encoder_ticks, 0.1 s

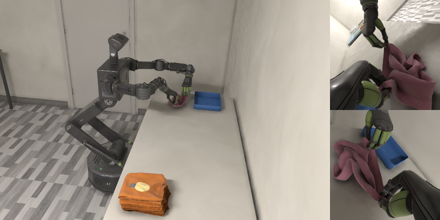R joints 99 31 -101 115 55 -62 70, 477 -15 852, 7 3 -100, 90 44 7, 0, tips 17 43 123, 22 58 126, 4 56 124, -12 52 122, -28 54 109. L joints 80 35 -73 59 122 -82 -79, 560 161 850, 3 -16 -99, 17 97 -15, 0, tips 16 -42 122, 21 -59 126, 4 -57 125, -12 -53 121, -27 -55 109. Torso joints 287. Base. Camera 656 -1959 1827, -10 88 -47, 99 14 4
3170,2400,903,3355,2678,1340,2841,0,17,43,123,22,58,126,4,56,124,-12,52,122,-28,54,109,2964,2446,1213,2723,3433,1112,1149,0,16,-42,122,21,-59,126,4,-57,125,-12,-53,121,-27,-55,109,287,0,0,2048

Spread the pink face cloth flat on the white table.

3181,2425,908,3349,2721,1381,2758,0,17,56,117,21,46,121,4,53,123,-12,53,122,-28,54,109,2969,2459,1218,2746,3434,1109,1165,0,17,-56,117,20,-48,122,5,-53,123,-12,-53,121,-27,-54,109,287,0,0,2048
